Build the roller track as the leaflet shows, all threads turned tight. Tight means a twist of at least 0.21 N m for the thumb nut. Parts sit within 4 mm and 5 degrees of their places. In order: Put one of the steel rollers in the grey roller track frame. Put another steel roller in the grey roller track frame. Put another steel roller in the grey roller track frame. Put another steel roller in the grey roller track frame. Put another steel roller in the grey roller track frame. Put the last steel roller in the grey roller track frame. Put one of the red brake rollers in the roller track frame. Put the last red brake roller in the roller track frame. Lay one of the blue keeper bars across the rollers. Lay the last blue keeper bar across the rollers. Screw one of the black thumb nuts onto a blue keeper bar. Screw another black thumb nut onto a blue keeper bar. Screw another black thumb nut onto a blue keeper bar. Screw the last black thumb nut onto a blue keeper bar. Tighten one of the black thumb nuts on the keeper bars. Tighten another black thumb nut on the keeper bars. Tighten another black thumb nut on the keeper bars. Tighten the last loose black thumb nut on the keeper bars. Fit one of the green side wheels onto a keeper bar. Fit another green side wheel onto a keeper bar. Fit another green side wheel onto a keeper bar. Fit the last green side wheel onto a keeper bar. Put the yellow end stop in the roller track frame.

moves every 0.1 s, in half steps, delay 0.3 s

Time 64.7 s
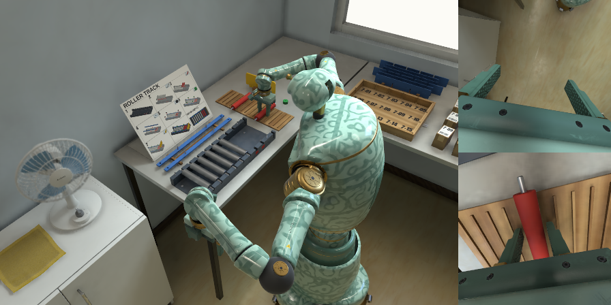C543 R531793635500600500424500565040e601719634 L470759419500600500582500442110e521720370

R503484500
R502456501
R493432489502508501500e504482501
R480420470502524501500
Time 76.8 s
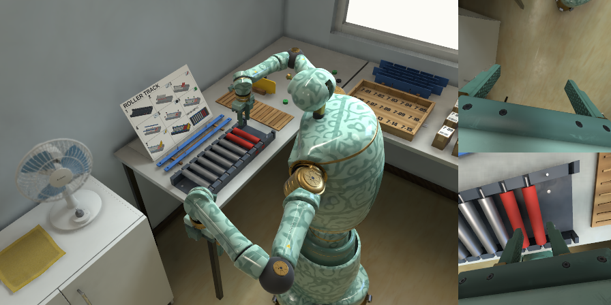C543 R505767588501600499563500578040e564711629 L470759419500600500582500442110e521719370

R500500503 B519450551
B518453548
B514462539
B509475525
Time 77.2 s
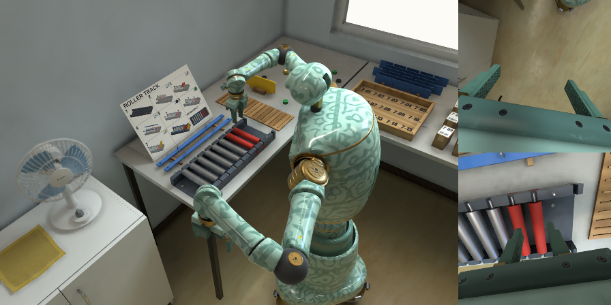C543 R496767593501600499555500583040e551711641 L477759422500600500587500451110e533719378

hold
hold
hold
hold
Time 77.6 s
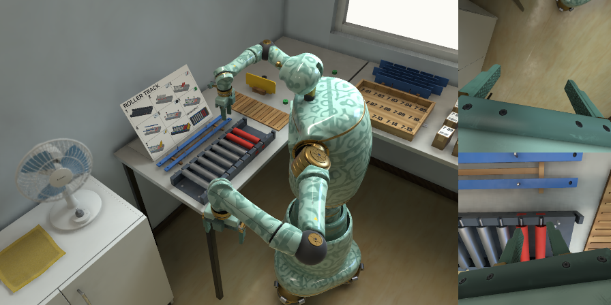C543 R485767599502600499546500589040e534711652 L485759427500600500592500460110e546719389

hold
R479506494500484500500
R455512483500464500500
R430518473500446500500
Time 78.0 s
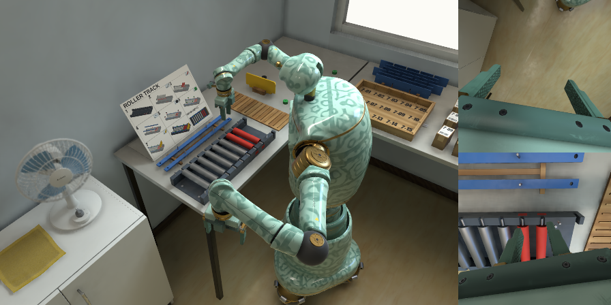C543 R485766599501600499545500589040e533711652 L486759427500600500592500461110e546719390

R415524470499434502500
R406526468500426503500
R402528467500424503500
R400528466500422503500
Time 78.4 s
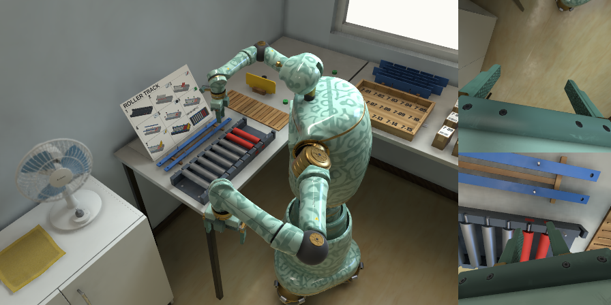C543 R478768597502600499529500596040e526711647 L486759427500600500592500461110e546719390

R400528466499422502500
R404526467500426503500
R415524470500432503500
R433518476500446503500
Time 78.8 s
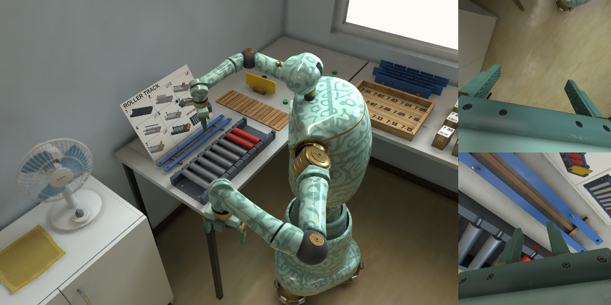C543 R458774590502600500476501597040e512712632 L485759427500600500592500461110e546719390

R449512484500462503500
R473506492500480503500
R491502498500492503500
R499500502
